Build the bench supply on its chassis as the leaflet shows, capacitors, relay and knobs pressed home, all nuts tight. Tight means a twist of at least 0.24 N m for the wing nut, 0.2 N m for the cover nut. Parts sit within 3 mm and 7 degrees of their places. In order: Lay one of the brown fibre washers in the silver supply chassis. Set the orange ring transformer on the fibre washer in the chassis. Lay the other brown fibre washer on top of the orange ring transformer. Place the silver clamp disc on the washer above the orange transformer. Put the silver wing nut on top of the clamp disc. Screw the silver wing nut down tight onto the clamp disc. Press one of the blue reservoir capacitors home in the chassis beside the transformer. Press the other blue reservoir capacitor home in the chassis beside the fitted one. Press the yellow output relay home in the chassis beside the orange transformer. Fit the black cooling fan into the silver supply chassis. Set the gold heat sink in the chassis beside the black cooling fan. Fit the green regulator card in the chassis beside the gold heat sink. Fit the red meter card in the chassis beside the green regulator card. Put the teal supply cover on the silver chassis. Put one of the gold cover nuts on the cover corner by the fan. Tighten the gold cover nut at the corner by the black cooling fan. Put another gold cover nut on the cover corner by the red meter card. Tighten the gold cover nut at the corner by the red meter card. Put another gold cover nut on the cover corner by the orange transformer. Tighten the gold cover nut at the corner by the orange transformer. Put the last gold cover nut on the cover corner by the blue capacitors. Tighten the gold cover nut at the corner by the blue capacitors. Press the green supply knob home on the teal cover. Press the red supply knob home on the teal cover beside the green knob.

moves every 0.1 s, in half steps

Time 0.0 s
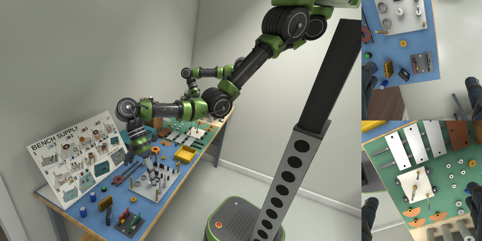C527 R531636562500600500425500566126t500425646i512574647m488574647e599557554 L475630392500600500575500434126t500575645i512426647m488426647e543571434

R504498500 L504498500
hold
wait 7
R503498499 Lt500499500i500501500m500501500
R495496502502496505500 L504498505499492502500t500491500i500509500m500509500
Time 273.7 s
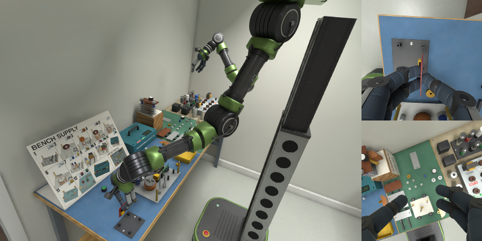C527 R532578596469593520566506575042t500470645i512529647m488529646e608586556 L460664384500600500412500548000t500507646i512491646m488493647e547583418

L550406574
L561410587
L567422597
L572434605499500497500
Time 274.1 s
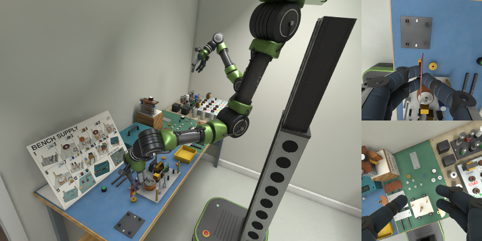C527 R532578597469593520566506575042t500470645i512529647m488529646e608586556 L470648398500600500412500548000t500507646i512491646m488493647e561588427

L573450610
L576466614
L577484615
L579500616501498498500
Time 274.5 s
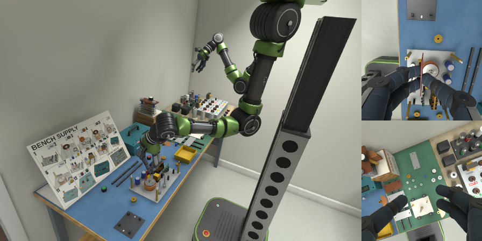C527 R532578597469593520566506575042t500470645i512529647m488529646e608586556 L482643416501600499412501548000t500507646i512491646m488493647e576591436

L577518615
L575534611499500497500
L570554604499500497500
L566568599
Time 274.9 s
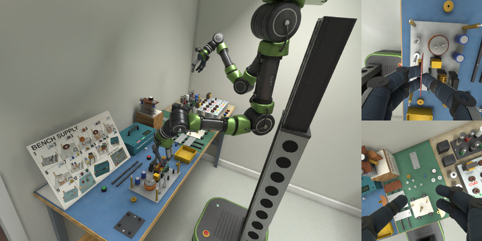C527 R532578597469593520566506575042t500470645i512529647m488529646e608586556 L493648432502600498412503547000t500507646i512491646m488493647e592590439

L562576590501500498500
L555576582
L546566565501500498500
L533550546
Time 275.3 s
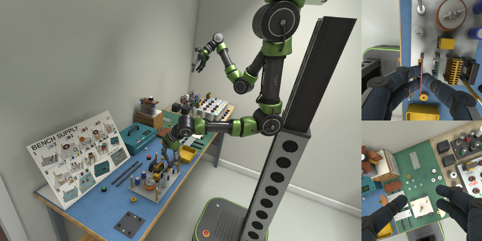C527 R532578597469593520566506575042t500470645i512529647m488529646e608586556 L502661447504600498412504547000t500507646i512491646m488493647e600588437

L521530528
hold
hold
hold
hold
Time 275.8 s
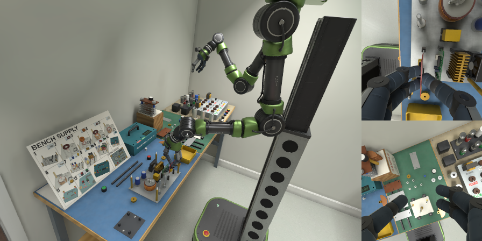C527 R532578597469593520566506575042t500470645i512529647m488529646e608586556 L504664449504600498412504547000t500507646i512491646m488493647e601588435

L499506497
L498514496499500497500
L498518496
L499516497
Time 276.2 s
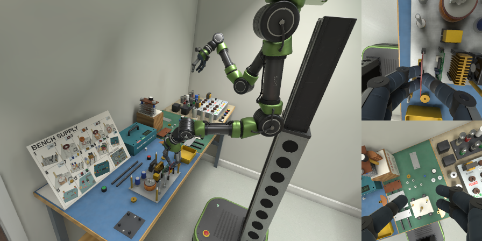C527 R532578597469593520566506575042t500470645i512529647m488529646e608586556 L504666449505600498412505547000t500507646i512491646m488493647e600588436

L501512498
L501510498
hold
hold
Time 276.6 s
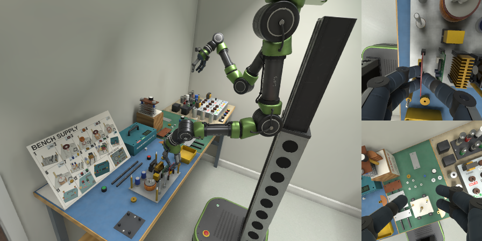C527 R532578597469593520566506575042t500470645i512529647m488529646e608586556 L504668449505600498412506547000t500507646i512491646m488493647e600589436

hold
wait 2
L503510499
L503520499
L503528499
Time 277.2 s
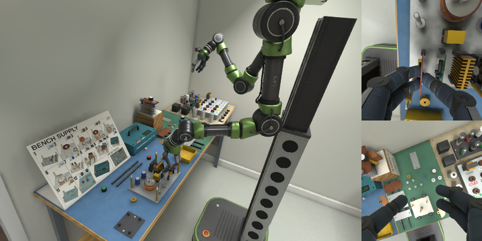C527 R532578597469593520566506575042t500470645i512529647m488529646e608586556 L504668449505600498412505547000t500507646i512491646m488493647e599589436

L503530499
L501526498
L501520498
hold
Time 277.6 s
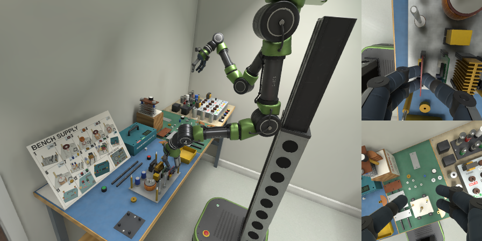C527 R532578597469593520566506575042t500470645i512529647m488529646e608586556 L504673449505600498412506547000t500507646i512491646m488493647e598589436

hold
hold
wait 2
L500500500
hold
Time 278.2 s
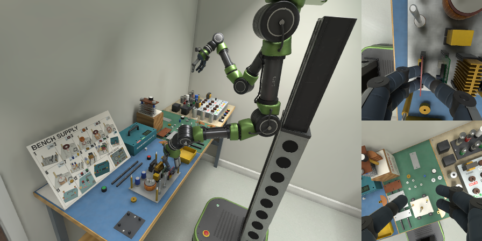C527 R532578597469593520566506575042t500470645i512529647m488529646e608586556 L504674449505600498412505547000t500507646i512491646m488493647e598589436

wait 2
L501500498t500497498i500503499m500503499
Lt500499500i500501500m500501500
Lt500501500i500499500m500499500
Lt500502500i500498500m500498500
Lt500503500i500496500m500496500
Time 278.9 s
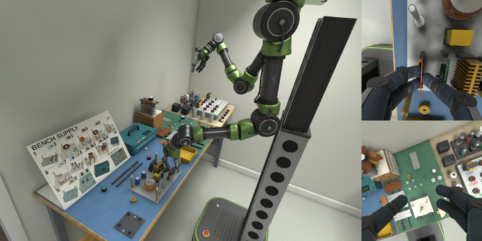C527 R532578597469593520566506575042t500470645i512529647m488529646e608586556 L504674449505600498412505547000t500508646i512491647m488492647e598589436

Lt500504500i500495500m500495500
Lt500506500m500495500
Li500498500
hold
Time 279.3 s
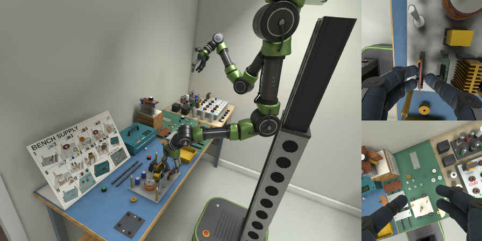C527 R532578597469593520566506575042t500470645i512529647m488529646e608586556 L503674449505600498412505547010t500513646i512486646m488487647e598589436

hold
L501498498
L501490498
L501480498
L503466499
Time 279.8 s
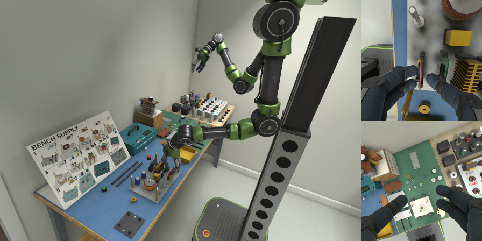C527 R532578597469593520566506575042t500470645i512529647m488529646e608586556 L503673449505600498412505547012t500515646i512486647m488486647e598589436

L503458499
L503456499
L503462499
L503474499
